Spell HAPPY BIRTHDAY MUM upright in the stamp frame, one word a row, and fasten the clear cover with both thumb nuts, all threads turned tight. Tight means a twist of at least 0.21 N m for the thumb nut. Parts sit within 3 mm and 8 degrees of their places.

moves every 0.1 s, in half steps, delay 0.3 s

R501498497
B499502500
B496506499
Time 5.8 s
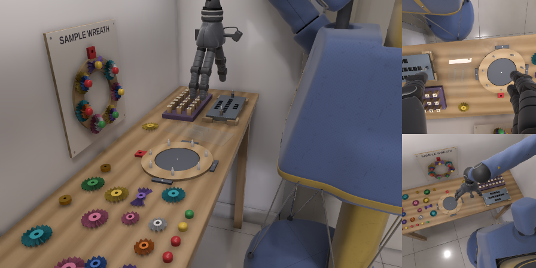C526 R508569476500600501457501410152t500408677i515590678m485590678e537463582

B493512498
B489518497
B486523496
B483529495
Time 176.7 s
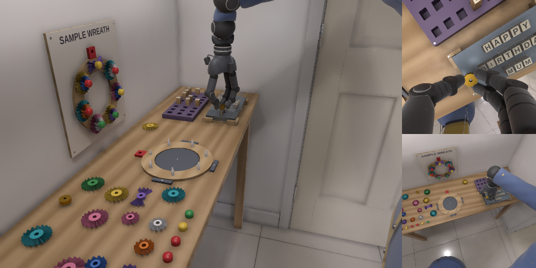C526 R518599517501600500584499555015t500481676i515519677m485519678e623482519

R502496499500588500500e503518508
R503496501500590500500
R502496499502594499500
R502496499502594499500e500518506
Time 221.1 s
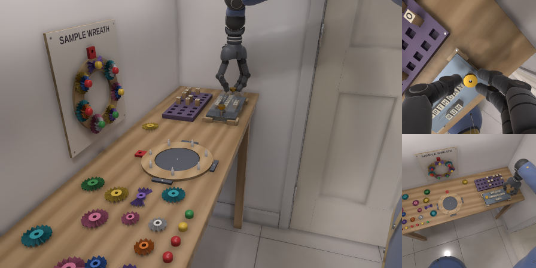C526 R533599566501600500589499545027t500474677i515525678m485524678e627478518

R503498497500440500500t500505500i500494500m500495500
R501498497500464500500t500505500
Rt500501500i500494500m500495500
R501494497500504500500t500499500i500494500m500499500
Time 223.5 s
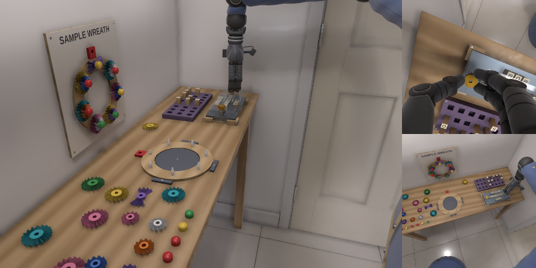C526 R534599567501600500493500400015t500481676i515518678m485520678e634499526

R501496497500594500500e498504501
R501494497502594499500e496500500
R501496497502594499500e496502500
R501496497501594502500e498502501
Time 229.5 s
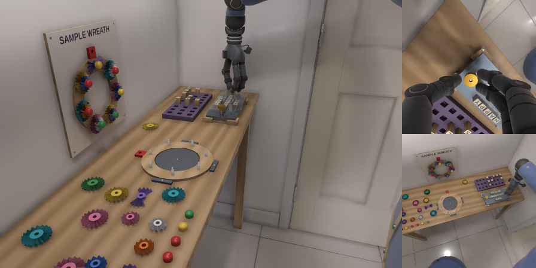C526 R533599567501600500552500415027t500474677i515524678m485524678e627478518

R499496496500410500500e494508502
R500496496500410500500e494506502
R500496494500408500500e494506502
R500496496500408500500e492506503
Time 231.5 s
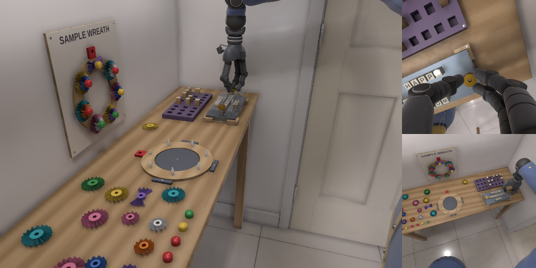C526 R533599566501600501576499565015t500480676i515517677m485518678e631488522

R501496502502592499500e496520506
R501496502500592500500
R501496502500594500500
R503496501502594499500e498520505
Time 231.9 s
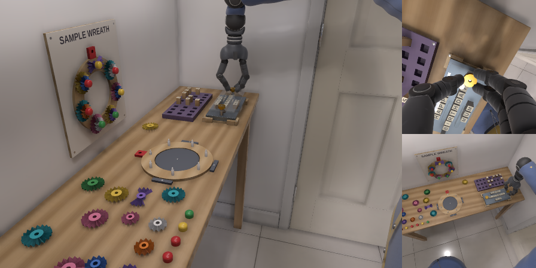C526 R533599566501600500600499496015t500480676i515517678m485518678e632492524

R503496501502594499500
R503496501503592501500e500516504
R504496500501594502500
R504496500500594500500
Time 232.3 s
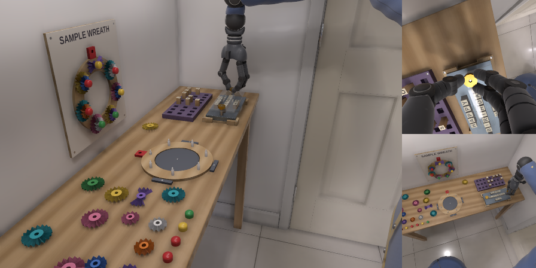C526 R533599567501600500572499431015t500480676i515517678m485518678e633496525

R504496500500594500500e495516504
R504496499502592499500
R504496499502592499500e499512503
R504496499500594500500e496504501
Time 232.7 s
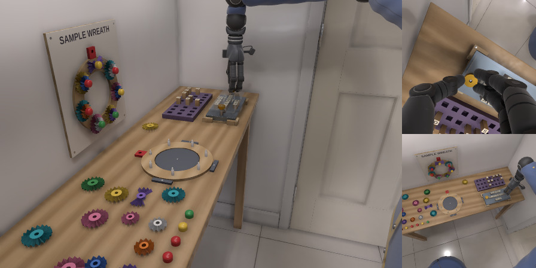C526 R533599567501600500508500400015t500481676i515518678m485519678e634500526

R503496497500594500500e494500500
R503496497502592499500
R503496497502592499500e498506501
R503496497500594500500e496500500
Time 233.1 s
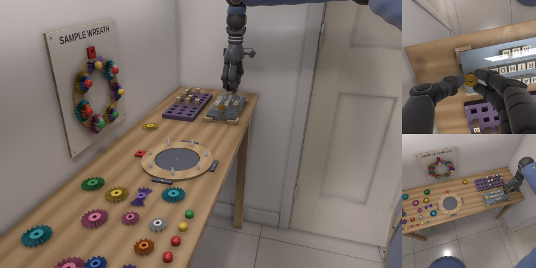C526 R534599567501600500440501420015t500481676i515519678m485519678e635501526

R501496497500594500500e496500500
R501496497502594499500e498506501
R501496497502594499500e498506501
R501496497500592500500e494502500
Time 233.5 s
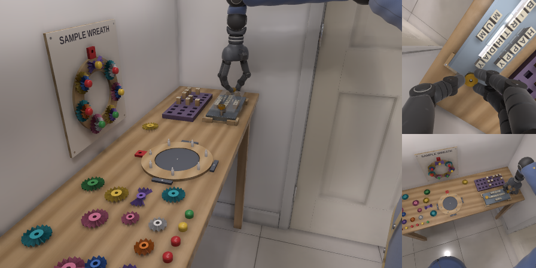C526 R534599566501600500402501480015t500481676i515519678m485519678e635501526

R501496497500594500500e494500500
R499496498502594499500e494502500
R499496498502592499500e493496498
R499496498500584500500e488472492
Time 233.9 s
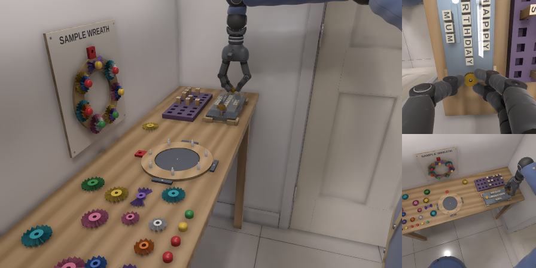C526 R534599566501600500413501549015t500481676i515518678m485518678e635501526

R499496498500572500500e488472492
R501496497502550499500
R502496499503530501500
R502496499501514502500
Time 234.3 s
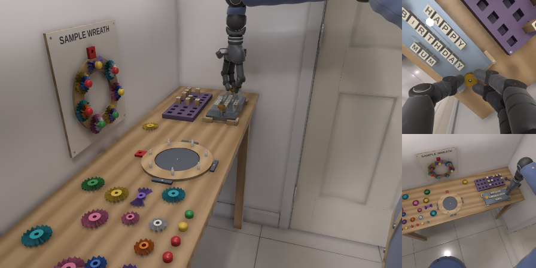C526 R534599565501600500465500594015t500480676i515517678m485517678e634498525

hold
hold
hold
hold
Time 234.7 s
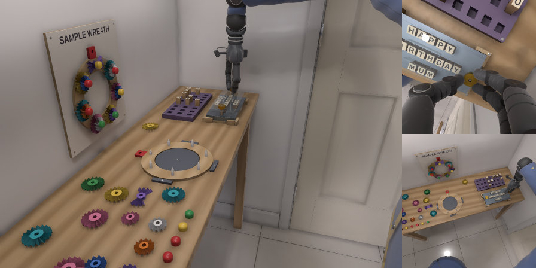C526 R533599565501600500491500600015t500480676i515517678m485517678e634497525

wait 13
R501494497502496499500t500506498i500496499m500496499e489494498
R501494497502490499500t500501500i500499500m500499500
R501494497500472500500t500499500i500501500m500501500
R504494499500452500500t500498500i500502500m500502500e490488497
R504496499500430500500t500497500i500503500m500504500e487478494
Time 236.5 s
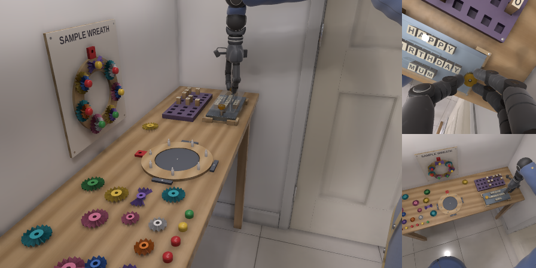C526 R533599565501600501490499599015t500480677i515518678m485517678e634496525

R501496497500412500500t500496500i500504500m500505500
R501496497500406500500t500497499i500503499e485484495
R502496499500404500500
R502494499500404500500t500500499
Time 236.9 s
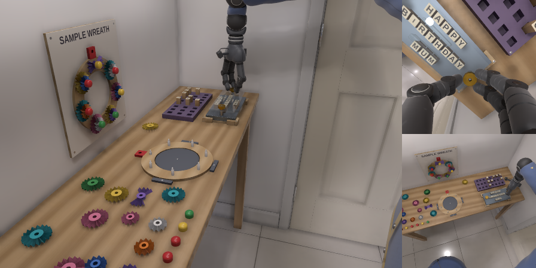C526 R534599566501600500449500586022t500476677i515521678m485520678e634493524

R502498499500406500500i500501500m500501500e487484494
R500496500500404500500t500500501m500501500
R501494497500404500500m500501500
R501498497500406500500m500501500e485484493
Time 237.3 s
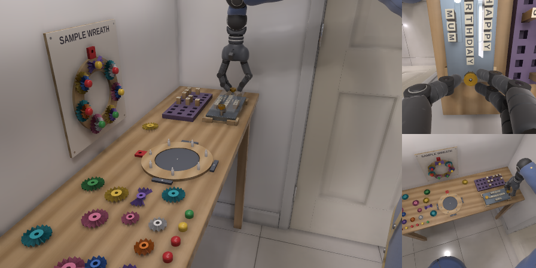C526 R534599566501600500404501529026t500474676i515523677m485523678e633489523

R500496500500404500500
R497494499500404500500i500501501e479480491
R497496499500406500500
R497496499502410499500
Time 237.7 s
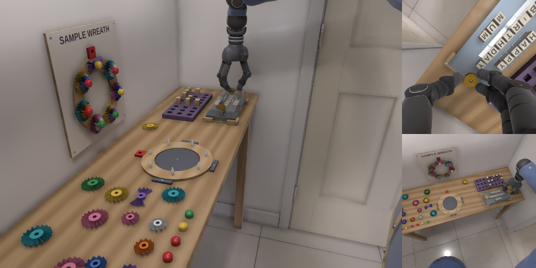C526 R534599567501600500410501457027t500474677i515524677m485524678e631484521

R499498498500408500500e489498498
R499496498500408500500
R499496498500408500500e494506502
R497494497500410500500e495512504
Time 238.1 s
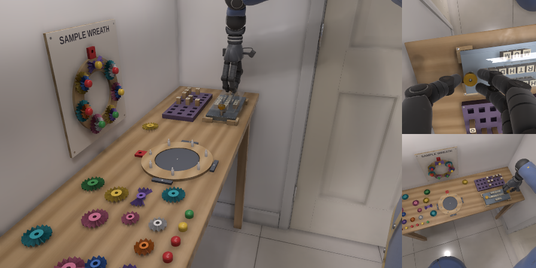C526 R534599567501600501461501408028t500474677i515525678m485524678e628479518

R497496499500408500500
R499496496500408500500e492506501
R498496494500410500500e498512505
R500498496500410500500e495510504
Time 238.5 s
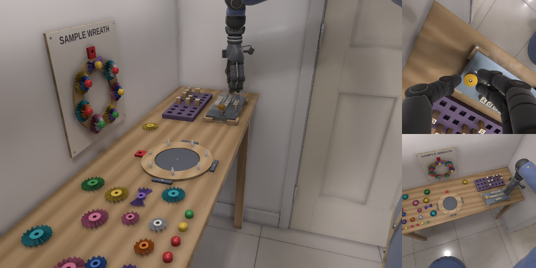C526 R533599567501600500530500405028t500474677i515525678m485524678e627478518

R499496496500408500500e494506502
R498496494500408500500
R500496496500410500500e494506502
R500496496500410500500e498512505
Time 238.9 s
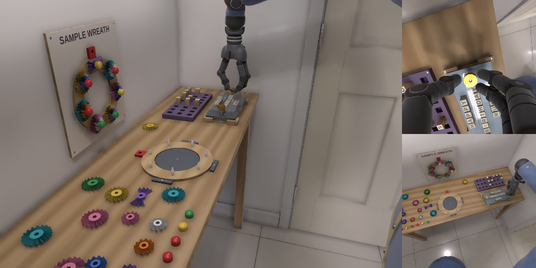C526 R533599567501600501585499448028t500474677i515525678m485524678e627478518

R500496496498408501500e497508503
R500496496500408500500e494506502
R502496495500408500500e494506502
R502496495500410500500e497508503
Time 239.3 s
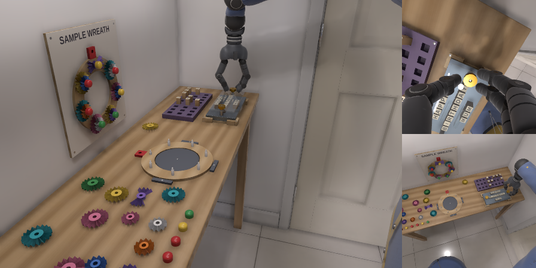C526 R533599566501600501599499515028t500474677i515525678m485524678e627478518

R502496495500412500500e503522509
R503496497500420500500t500502500i500498500m500499500e511544519
R503496497500438500500t500506500i500494500m500495500e509542518
R504498499500462500500
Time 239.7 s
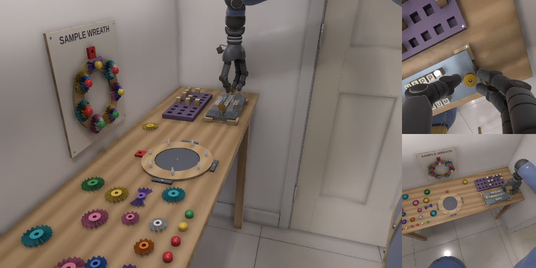C526 R533599566501600501565499576028t500474677i515525678m485524678e628478518

R501496497t500506500i500494500m500495500
R499496496500502500500t500501500i500494500m500495500
R499498498500524500500t500503499i500498499m500499500
R500496500500548500500t500506497i500495498m500495498
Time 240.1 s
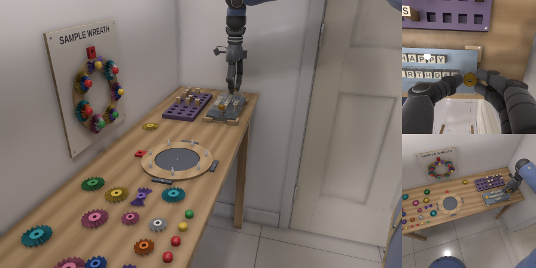C526 R533599566501600501530499595020t500478677i515520679m485521678e631484521

R499496498500570500500t500511496i500494497m500493497
R499496498500588500500t500512496i500494498m500492497
R500496500500596500500i500494498
R500496500502596499500
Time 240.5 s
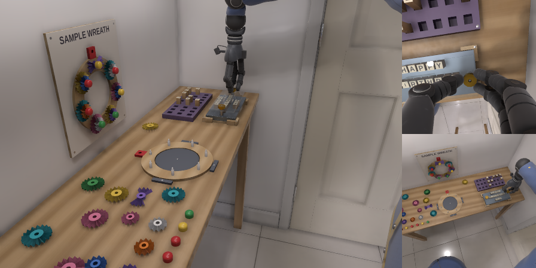C526 R533599566501600501554499584017t500479677i515517678m485519678e631485521

R500496500502598499500e496520506
R503494501500596500500
R503496501500594500500
R503496501502594499500
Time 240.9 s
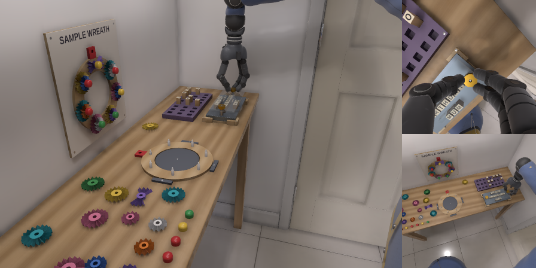C526 R533599566501600501596499527015t500480677i515517678m485519678e632490523

R502494499502594499500e498518505
R502496499501594502500
R503496501500592500500
R504494500500592500500e495514504
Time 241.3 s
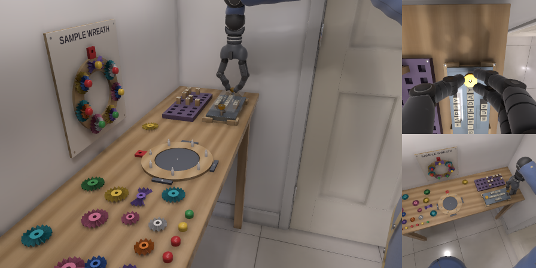C526 R533599566501600500589499455015t500480677i515517678m485519678e632495525

R504496499502594499500
R504496499502592499500i500493497m500491497
R504496499500592500500
R504496499500594500500e499514503
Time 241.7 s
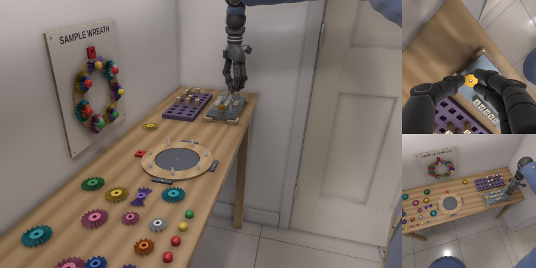C526 R533599567501600500537500407015t500481677i515518678m485520678e633498525

R504496499502596499500e498506501
R503496497502594499500e496500500
R503496497500594500500
R503496497500594500500e496506501
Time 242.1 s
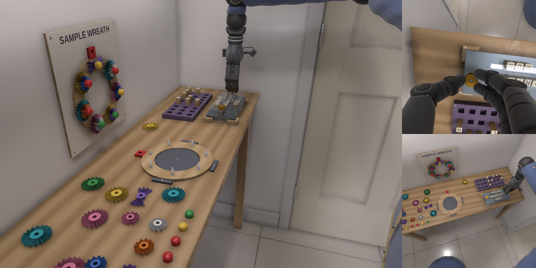C526 R534599567501600500467501406015t500482676i515518678m485520678e634501526

R501496497500594500500e496500500
R501494497502594499500e496502500
R501496497502592499500e498506501
R501496497500594500500e496500500
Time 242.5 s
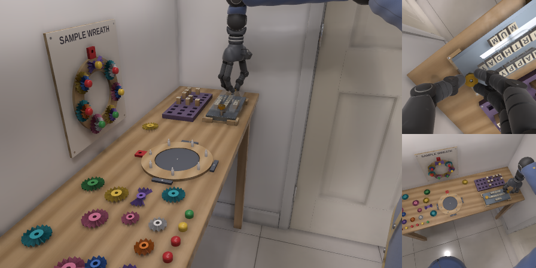C526 R534599566501600500413501452015t500482676i515519678m485520678e635501526

R501496497501594502500
R499496498502594499500e498508501
R499496498502592499500e491498499
R499496498500594500500
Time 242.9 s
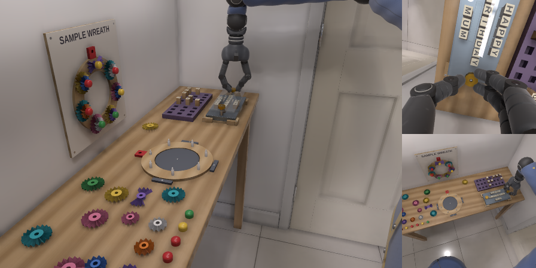C526 R534599566501600500402501522014t500482677i515518678m485519678e635500526

R499496498501592502500e496498500
R500496500503586501500e488466492
R501496497502572499500e486466490
R502496499500552500500
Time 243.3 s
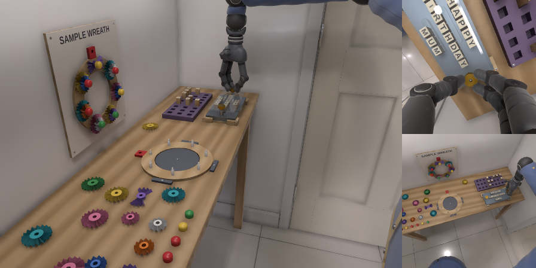C526 R534599565501600500441501581014t500481677i515518678m485518678e635501526

R502494499500532500500
hold
R502496499
hold
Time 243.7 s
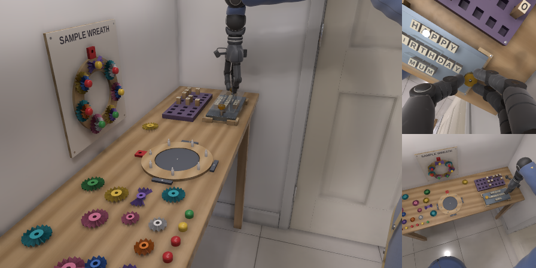C526 R533599565501600500485500599014t500480677i515517677m485518678e634496525

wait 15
R501496497500500500500i500494498
hold
hold
hold
R501496497500500500500
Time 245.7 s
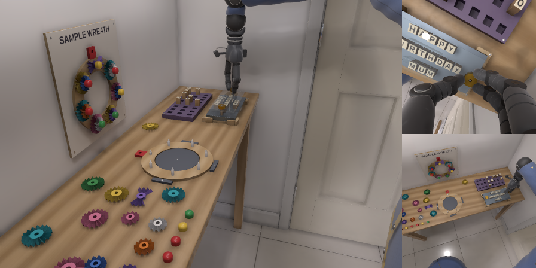C526 R533599565501600500489500599014t500480677i515517677m485518678e633496525

hold
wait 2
R501496497503494501500t500509497i500495499m500493498
R504494499503488501500t500504499i500498500m500497499
R504494499501472502500t500499500i500501500m500501500
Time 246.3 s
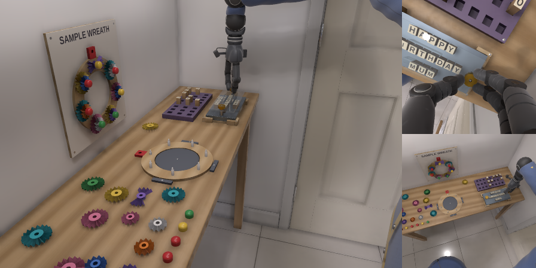C526 R533599565501600500489500599014t500480677i515517677m485518678e633496525

R504496499500452500500t500498500i500501500m500502500e495492498
R504496499500428500500t500497500i500503500m500503500e489478493
R502496499500410500500t500497500i500503500m500504500
R502494499500404500500t500496499i500504499m500505500e487482494
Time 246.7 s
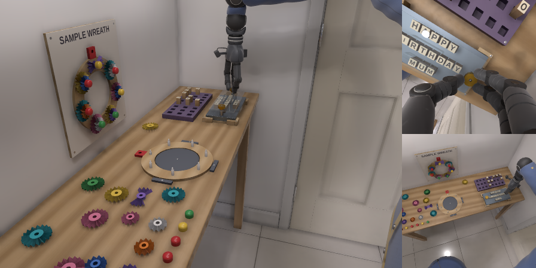C526 R533599565501600501479500598016t500480677i515518678m485518678e634496525

R502496499500404500500i500504499
R499496498500404500500m500502500
R501498497502404499500i500501500e487484494
R502496499502404499500
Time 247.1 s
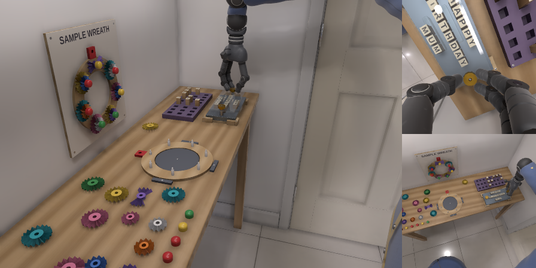C526 R534599566501600500425500566024t500475677i515523678m485522678e633491524

R500494500500406500500e486482492
R500496500500406500500
R499496498500404500500
R499496498500404500500e480480492
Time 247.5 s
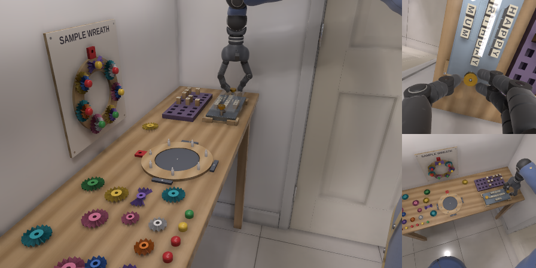C526 R534599566501600501400501498028t500474676i515525678m485524678e632487522

R499496498500404500500
R497494499500406500500
R497496499500406500500
R497498499500408500500e487500499
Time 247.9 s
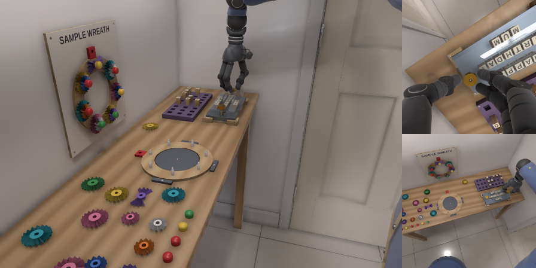C526 R534599567501600500428501431028t500474676i515525678m485524678e630482520

R499496498502410499500e492506501
R499496496502410499500e494508502
R499496496500410500500
R499496496500408500500e492504501
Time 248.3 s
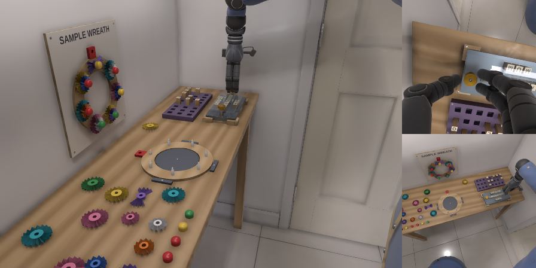C526 R534599567501600500492500400028t500474676i515525678m485524678e628478518

R496494495500408500500e495510504
R499496496500410500500e495510504
R500498496500408500500e494506502
R500498496500408500500e494506502
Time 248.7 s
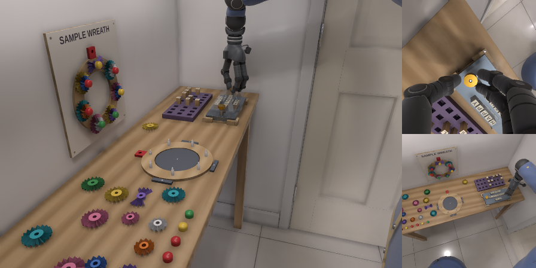C526 R533599567501600501559500419028t500474676i515525678m485524678e627478518

R498494494500408500500e494506502
R500496494500408500500e494506502
R502496495500408500500e494506502
R501496497500408500500e494506502
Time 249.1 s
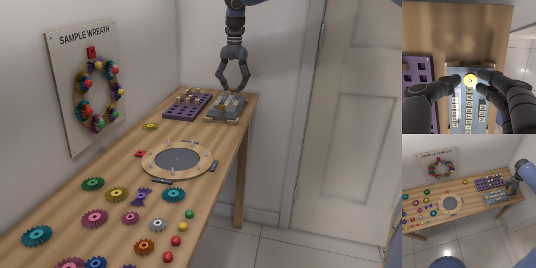C526 R533599566501600501597499476028t500474676i515525678m485524678e627478518

R500496496500410500500e494508502
R502496495500410500500e497508503
R502496495500412500500e504524511
R503496497500420500500e511544519
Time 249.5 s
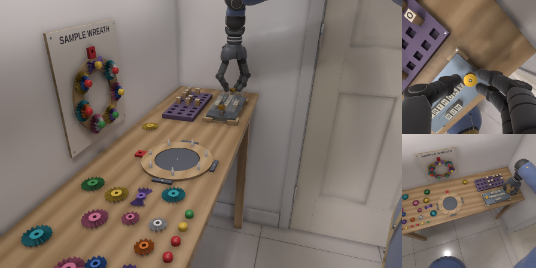C526 R533599566501600501589499546028t500474676i515525678m485524678e628478518

R504498499500442500500e508540516
R501496497500464500500
R500496496500482500500
hold
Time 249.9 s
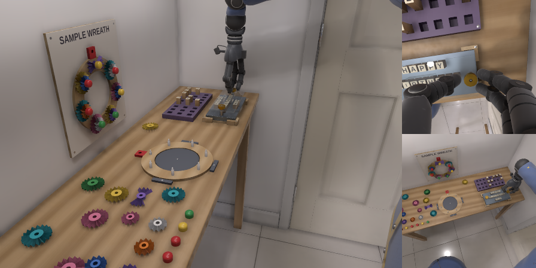C526 R533599566501600501542499591028t500474676i515525678m485524678e630482520

hold
hold
Rt500504500i500496500m500495500
R501496497499502498500
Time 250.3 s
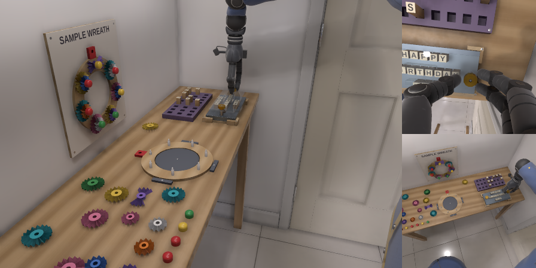C526 R533599565500600501525499597028t500474676i515525678m485524678e631483521

R501496497499504498500t500504500
R501496497500504500500t500504500i500496500m500495500
R501496497500512500500t500499500i500496500m500499500
R501496497502526499500t500499500m500501500
